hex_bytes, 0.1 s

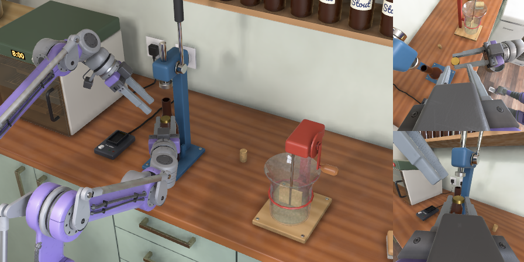R -126 1017 1473, -2 5 100, 100 0 2, 29. L -171 959 1470, 65 76 -5, -7 0 -100, 41. Camera 1264, -2 58 81, 100 4 0

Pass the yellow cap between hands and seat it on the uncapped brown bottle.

81D7F58D7800800800FFF76884D77F8008008007C8
